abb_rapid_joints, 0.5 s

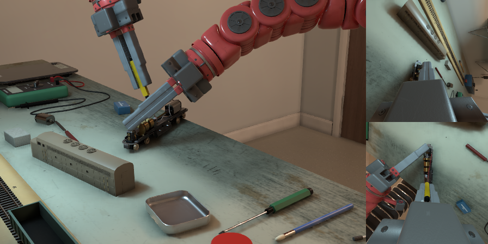R joints -10 31 20 -7 10 -27 -59, 592 -255 946, -16 33 -93, 39 -84 -37, 10. L joints -28 9 -10 15 -48 -13 110, 654 -185 899, 79 -22 -57, 44 -45 78, 0. Torso joints 831. Camera 991 447 1140, -54 -78 -32, -82 58 -3
T_ROB_R: MoveAbsJ [-10.0,30.6,20.4,-7.0,10.3,-27.2,-58.7], vmax, fine, tool0;
T_ROB_R: g_MoveTo 9.9;
T_ROB_L: MoveAbsJ [-28.4,8.9,-9.6,14.7,-48.0,-12.6,110.4], vmax, fine, tool0;
T_ROB_L: g_MoveTo 0.0;
Set_torso [830.8];

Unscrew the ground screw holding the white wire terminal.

T_ROB_R: MoveAbsJ [-9.9,30.7,20.3,-7.1,10.1,-27.1,-60.7], vmax, fine, tool0;
T_ROB_R: g_MoveTo 0.5;
T_ROB_L: MoveAbsJ [-28.4,9.0,-9.5,14.6,-47.9,-12.6,110.4], vmax, fine, tool0;
